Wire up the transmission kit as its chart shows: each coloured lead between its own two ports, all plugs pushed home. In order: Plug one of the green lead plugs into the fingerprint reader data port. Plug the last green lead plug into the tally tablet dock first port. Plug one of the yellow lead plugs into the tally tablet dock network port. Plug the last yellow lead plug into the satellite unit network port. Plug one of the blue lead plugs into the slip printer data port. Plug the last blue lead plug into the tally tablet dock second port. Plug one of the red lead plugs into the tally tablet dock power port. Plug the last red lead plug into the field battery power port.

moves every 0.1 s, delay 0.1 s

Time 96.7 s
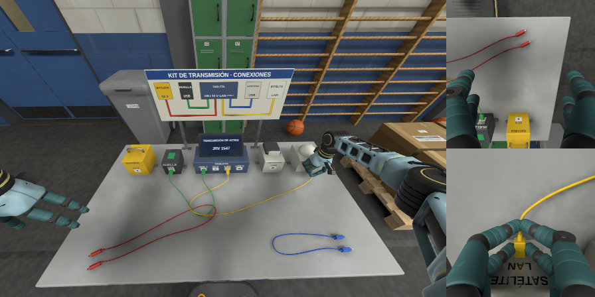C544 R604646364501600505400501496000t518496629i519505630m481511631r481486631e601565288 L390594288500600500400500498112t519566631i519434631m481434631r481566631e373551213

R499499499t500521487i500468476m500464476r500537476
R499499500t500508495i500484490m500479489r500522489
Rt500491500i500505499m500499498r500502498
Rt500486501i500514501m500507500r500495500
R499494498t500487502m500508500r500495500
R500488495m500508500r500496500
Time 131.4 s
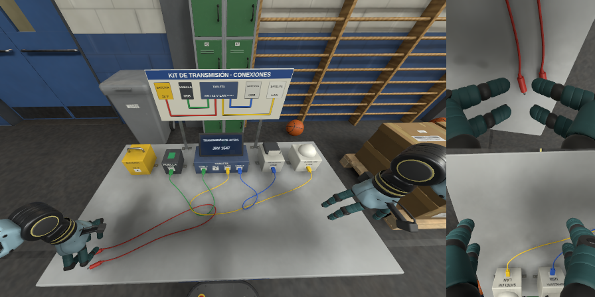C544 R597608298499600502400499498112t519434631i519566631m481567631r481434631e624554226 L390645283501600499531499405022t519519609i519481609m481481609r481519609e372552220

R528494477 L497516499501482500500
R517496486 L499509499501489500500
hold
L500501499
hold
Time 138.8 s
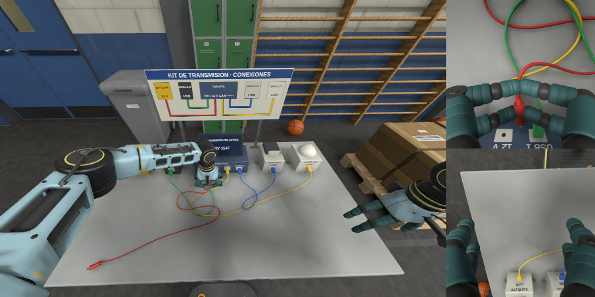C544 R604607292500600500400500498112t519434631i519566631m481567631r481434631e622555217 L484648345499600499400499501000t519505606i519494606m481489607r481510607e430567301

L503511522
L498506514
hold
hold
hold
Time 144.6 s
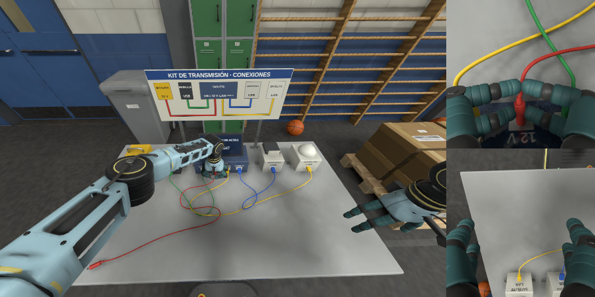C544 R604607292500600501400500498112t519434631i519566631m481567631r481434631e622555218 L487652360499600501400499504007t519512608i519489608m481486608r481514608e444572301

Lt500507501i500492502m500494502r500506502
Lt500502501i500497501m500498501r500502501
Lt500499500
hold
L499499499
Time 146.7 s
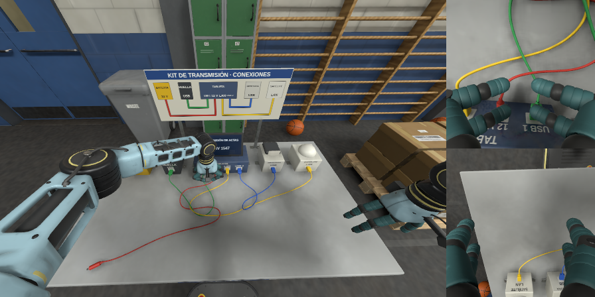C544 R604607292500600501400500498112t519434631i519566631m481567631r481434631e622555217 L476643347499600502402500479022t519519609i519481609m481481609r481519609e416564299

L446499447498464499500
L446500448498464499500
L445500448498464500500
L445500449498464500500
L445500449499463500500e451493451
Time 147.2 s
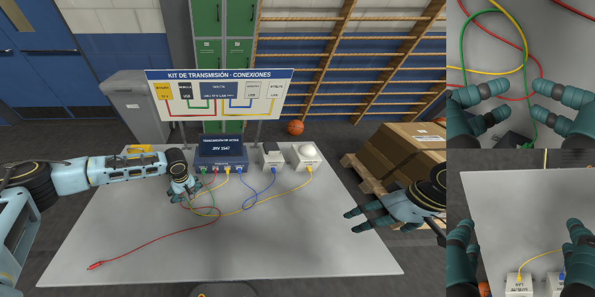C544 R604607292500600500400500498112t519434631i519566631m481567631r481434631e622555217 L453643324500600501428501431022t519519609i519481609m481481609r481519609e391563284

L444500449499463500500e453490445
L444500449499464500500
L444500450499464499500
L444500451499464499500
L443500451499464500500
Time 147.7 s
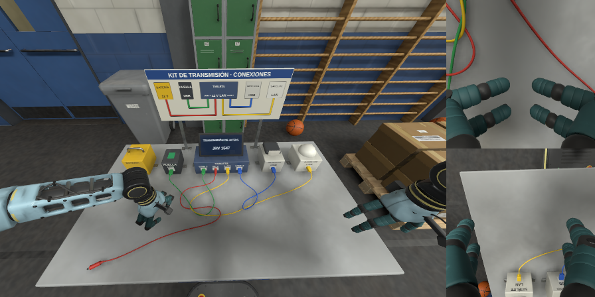C544 R604607292500600500400500498112t519434631i519566631m481567631r481434631e622555217 L432643306501600501467501406022t519519609i519481609m481481609r481519609e374559258

L443500452499464500500
L444500453499464500500
L446502455499464500500
L449505458499465500500
L453511461499470500500
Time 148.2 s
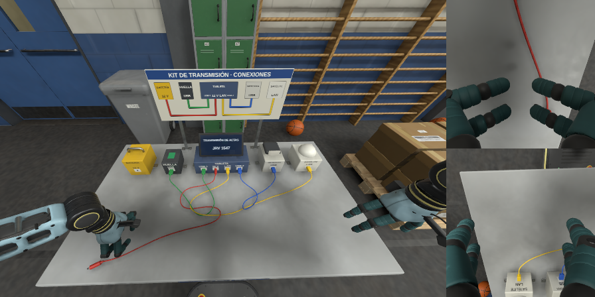C544 R604606292500600501400500498112t519434631i519566631m481567631r481434631e623555218 L410643287502600501517501401022t519519609i519481609m481481609r481519609e371553228

L458516465499476500500e507490457
L466518472499483500500
L474515480500489501500
L484510487500494501500
hold
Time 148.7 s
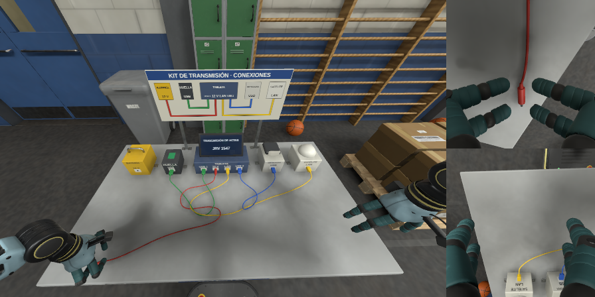C544 R604607292500600501400500498112t519434631i519566631m481567631r481434631e623555218 L395650274501600501545500411022t519519609i519481609m481481609r481519609e373550215

hold
hold
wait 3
L501500500
hold
hold
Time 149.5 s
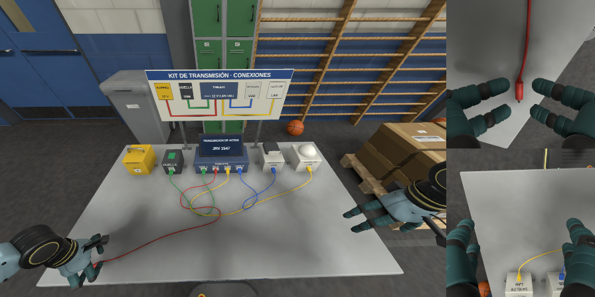C544 R604607292500600501400500498112t519434631i519566631m481567631r481434631e623555218 L394650274501600501546500411022t519519609i519481609m481481609r481519609e373550215

L501500500
hold
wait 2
L500510501
L501520503
L501526503
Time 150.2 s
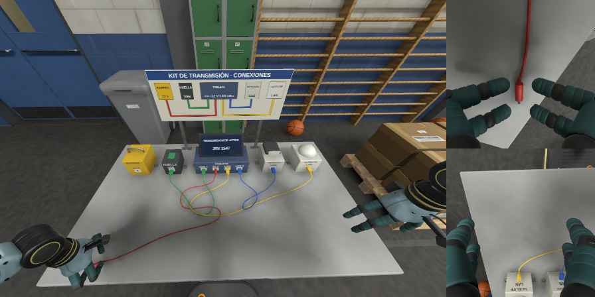C544 R604607292500600501400500498112t519434631i519566631m481567631r481434631e622555218 L394652274501600501546500411022t519519609i519481609m481481609r481519609e372551218

L501525502499500501500
L500520500
L500514499
L500508499
hold
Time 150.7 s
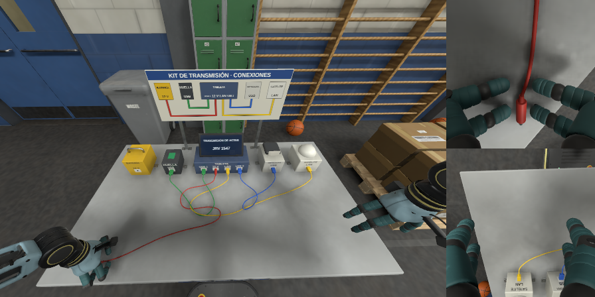C544 R604607292500600501400500498112t519434631i519566631m481567631r481434631e622555218 L394660275500600500546500411022t519519609i519481609m481481609r481519609e371553224

hold
Lr500501501
Lt500500501
hold
Lt500496501i500504501m500504501r500496501
hold
Lt500496501i500504501m500504501r500496501
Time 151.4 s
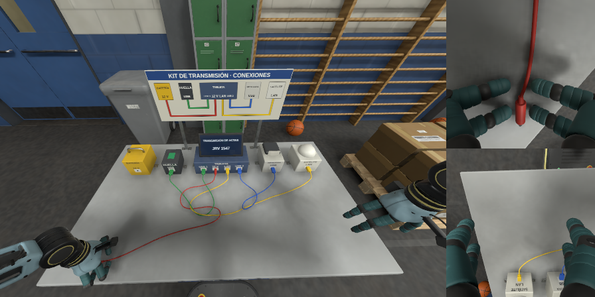C544 R604607292500600501400500498112t519434631i519566631m481567631r481434631e622555218 L394660275500600500546500411015t519515608i519484608m481484608r481516608e371553225

Lt500496501i500504501m500504501r500496501
Lt500496501i500504501m500504501r500496501
Lt500496501i500504501m500499501r500498501
Lt500496501i500504501r500502501
Lt500496501i500504501
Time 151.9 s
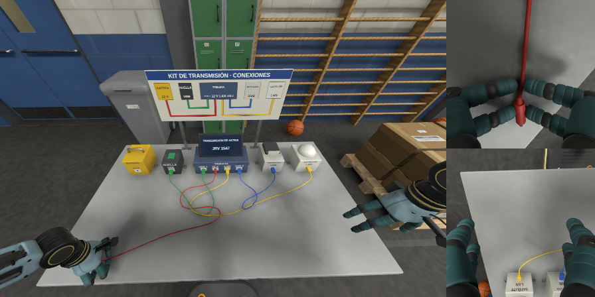C544 R604607292500600501400500498112t519434631i519566631m481567631r481434631e622555218 L394660275500600500546500411002t519508608i519491608m481486608r481513608e371553225

Lt500496501i500504501
Lt500496501i500504501
Lt500501501i500500501r500501501
Lt500496497i500507495m500507496r500492496
Lt500491493i500514489m500515490r500485490
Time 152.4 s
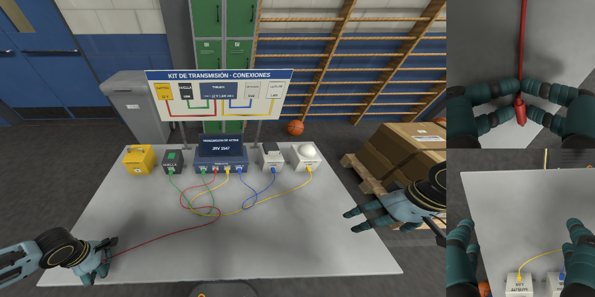C544 R604607292500600501400500498112t519434631i519566631m481567631r481434631e622555218 L394660275500600500546500411000t519507608i519492608m481487608r481513608e371553225

L499504500500500500500t500488489i500518483m500519484r500481484
Lt500489491i500517485m500517486r500483486
hold
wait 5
L499491500
L499479501500501499500
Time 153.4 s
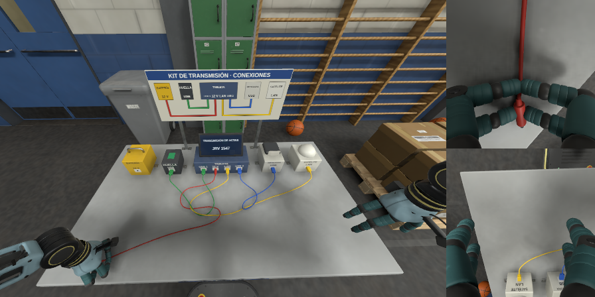C544 R604607292500600501400500498112t519434631i519566631m481567631r481434631e622555218 L394661275500600500546500411000t519505607i519495607m481489606r481511606e371553225

L500463509500508500500
L501455517500517500500
L502460527500527500500m500517486e500500498
L502471534500533500500
L501483538500536500500
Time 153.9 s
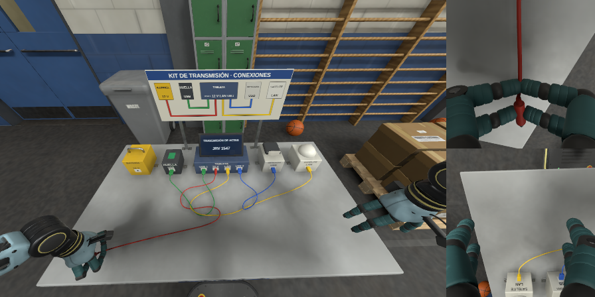C544 R604607292500600501400500498112t519434631i519566631m481567631r481434631e622555218 L395647281500600500528500404000t519505607i519495607m481489607r481510607e372551221

L500491539500537500500
L500495539500537500500
L500496539500537501500
L500497539500537501500
L499498539501537501500
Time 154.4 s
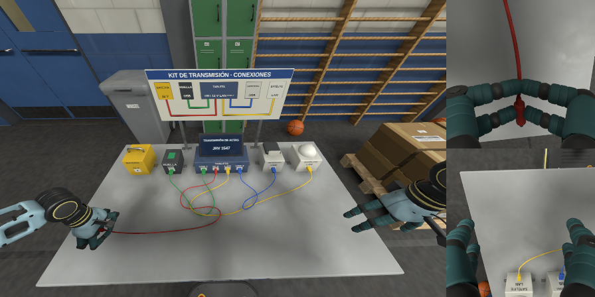C544 R604607292500600501400500498112t519434631i519566631m481567631r481434631e623555218 L395643297500600499476499403000t519505607i519495606m481489607r481510607e370554235

L498499539501537500500
L497499539501537500500
L497500539501537500500
L496500540501537500500
L496501540501537501500
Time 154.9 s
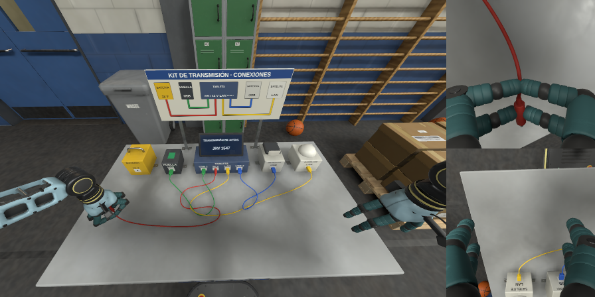C544 R604607292500600501400500498112t519434631i519566631m481567631r481434631e623555218 L394643313500600500430500429000t519505607i519495606m481489607r481510607e372557248

L495501541501537501500e510503536
L495502541501537501500
L494503542501537500500
L494509544501537500500
L495514546501536500500
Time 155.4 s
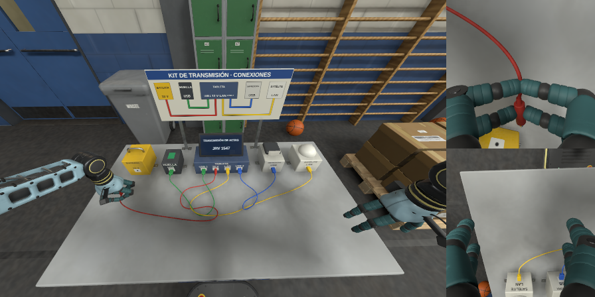C544 R604607292500600501400500498112t519434631i519566631m481567631r481434631e622555217 L391644330500600500403500474000t519505607i519495606m481489607r481510607e377559263

L496517545501527501500
L497516541502517501500
L498513532502508501500
L499510523
L499506512501501501500
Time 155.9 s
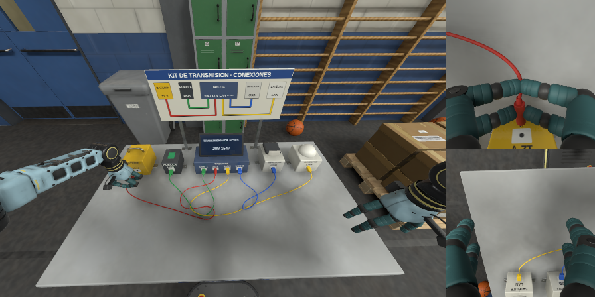C544 R604607292500600500400500498112t519434631i519566631m481567631r481434631e622555217 L390650347500600500400500505000t519505607i519495606m481489607r481510607e386565277

hold
hold
hold
hold
hold
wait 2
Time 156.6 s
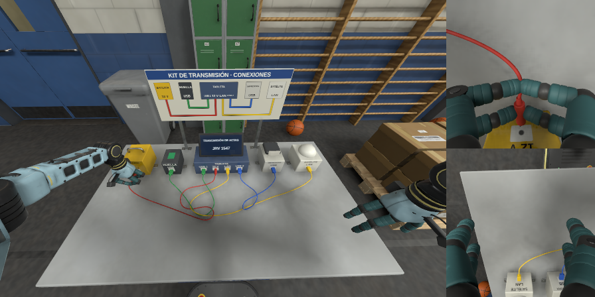C544 R604607292500600501400500498112t519434631i519566631m481567631r481434631e622555217 L389652350500600501400500505000t519505607i519495606m481489607r481510607e388566279

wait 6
L500499500
L501499502499499500500
L502499504498499499500
L502499506
L501499506499499500500
L500499506
L499499506
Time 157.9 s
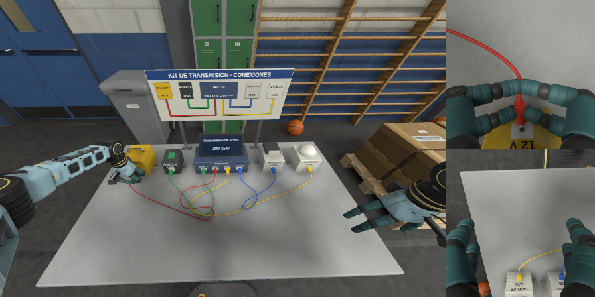C544 R604607292500600500400500498112t519434631i519566631m481567631r481434631e622555217 L390651352500600499400500504000t519505607i519495606m481489607r481510607e391566282

L499500506
L500500507
L500500507
L500500508m500515487
L501500509
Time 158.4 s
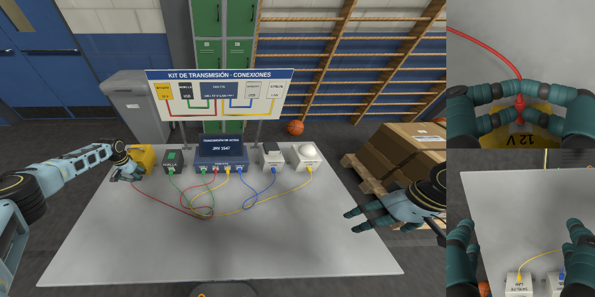C544 R604607292500600501400500498112t519434631i519566631m481567631r481434631e622555218 L390651355500600499400500503000t519505607i519495607m481490606r481509606e394568285

L500500510
L501500511
L500500512
L500501512
L500501501m500516487
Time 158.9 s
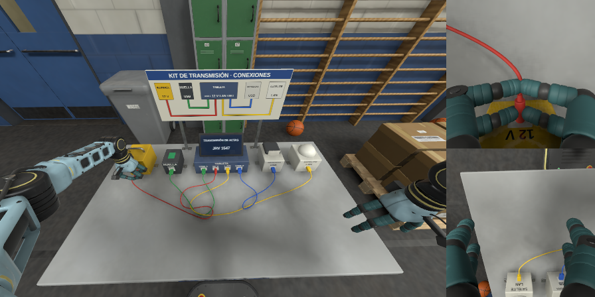C544 R604607292500600501400500498112t519434631i519566631m481567631r481434631e622555219 L389651358500600499400500503000t519505607i519495607m481490606r481509606e397569288

hold
hold
hold
hold
hold
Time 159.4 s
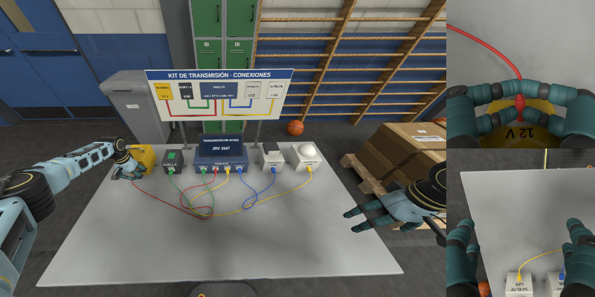C544 R604607292500600501400500498112t519434631i519566631m481567631r481434631e622555218 L389651357500600500400500503000t519505607i519495607m481490607r481509607e395568286

L501501499
L501501497
hold
L501501497
hold
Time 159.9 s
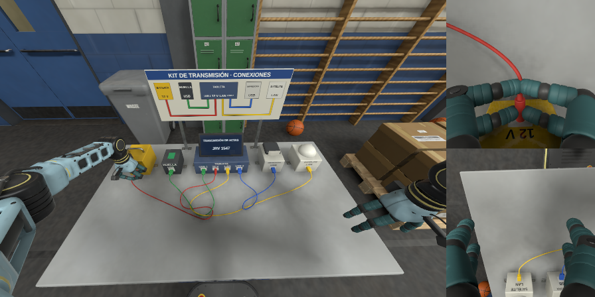C544 R604607292500600500400500498112t519434631i519566631m481567631r481434631e622555217 L390651356500600500400500503000t519505607i519495607m481490607r481509607e394568285

hold
hold
L501501498t500491493i500514488m500514488r500486488
L501501499t500499498i500504495m500506495r500494495
Lt500509501i500492501m500496501r500504501
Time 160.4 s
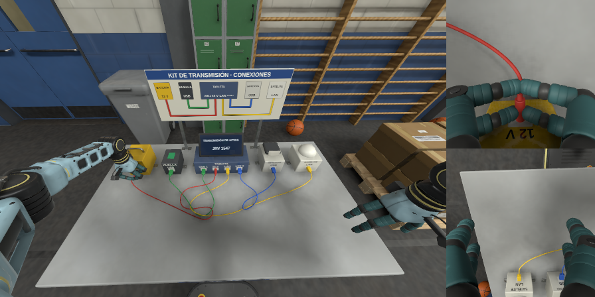C544 R604607292500600501400500498112t519434631i519566631m481567631r481434631e622555217 L390651356500600499400500503000t519505607i519495607m481490607r481510607e394568285

L501500499t500512502i500488502m500493502r500508502
L500496498t500513503i500487503m500491503r500509503
L499490496t500510502i500492502m500494502r500508503
L498480492t500507502i500497501
L499474489t500502501m500500501r500501501
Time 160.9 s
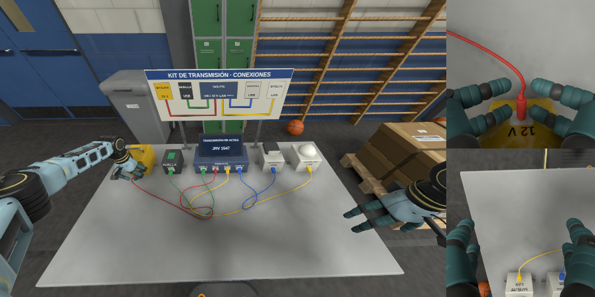C544 R604607292500600500400500498112t519434631i519566631m481567631r481434631e622555217 L390648355500600499400500503023t519521610i519482609m481482609r481520609e393566284

L499477490t500498500r500499500
Lr500498500
Lt500498500
hold
Lt500499500
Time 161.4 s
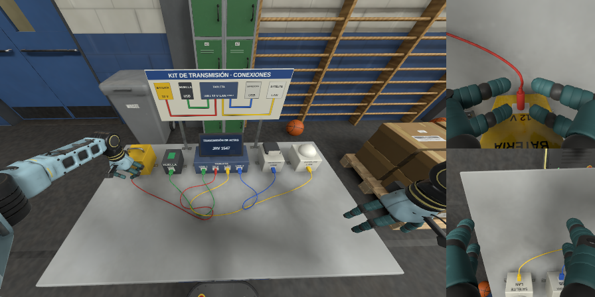C544 R604607292500600500400500498112t519434631i519566631m481567631r481434631e622555217 L390643353500600499400500503020t519518610i519482609m481482610r481518609e389564281

hold
L500494494t500509502i500491502m500490502r500509502
L500486487t500521513i500477516m500477515r500523516
L500475476t500529520i500470521m500470521r500530521
L499466464t500538517i500461517m500461517r500540517
